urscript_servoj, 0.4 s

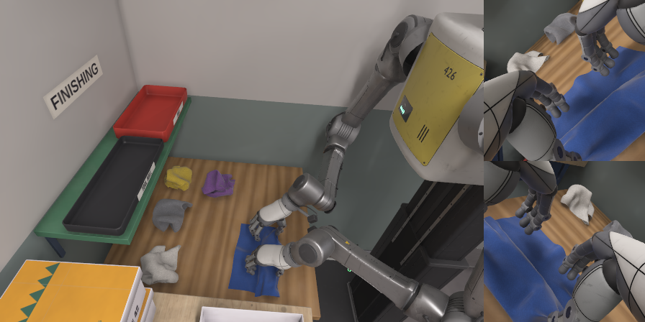R joints 10 18 -71 98 -19 -66 67, 414 14 56, 0 0 -100, 97 26 0, 56, tips 13 14 134, 25 87 136, 7 86 136, -11 87 132. L joints -10 19 -41 107 -13 -55 34, 417 138 56, 0 0 -100, -97 23 0, 60, tips 12 -13 134, 25 -89 135, 7 -89 136, -11 -89 131. Torso joints 937. Base. Camera 495 572 885, 3 -75 -66, -100 -8 4
servoj([0.1822, 0.3097, -1.2362, 1.7030, -0.3240, -1.1524, 1.1671]) # right
rq_move(117) # right
set_thumb([0.013, 0.014, 0.134]) # right
set_index([0.025, 0.087, 0.136]) # right
set_middle([0.007, 0.086, 0.136]) # right
set_ring([-0.011, 0.087, 0.132]) # right
servoj([-0.1827, 0.3236, -0.7130, 1.8649, -0.2189, -0.9529, 0.5908]) # left
rq_move(107) # left
set_thumb([0.012, -0.013, 0.134]) # left
set_index([0.025, -0.089, 0.135]) # left
set_middle([0.007, -0.089, 0.136]) # left
set_ring([-0.011, -0.089, 0.131]) # left
set_torso([0.937])
set_base([0.000, 0.000, 0.0000])

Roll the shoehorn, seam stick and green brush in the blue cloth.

servoj([0.2256, 0.2733, -1.1850, 1.6580, -0.2660, -1.1804, 1.1574]) # right
rq_move(118) # right
set_thumb([0.013, 0.015, 0.134]) # right
set_middle([0.007, 0.087, 0.136]) # right
servoj([-0.1029, 0.3050, -0.6783, 1.8247, -0.1561, -1.0115, 0.5918]) # left
rq_move(108) # left
set_thumb([0.013, -0.013, 0.134]) # left
set_index([0.025, -0.090, 0.135]) # left
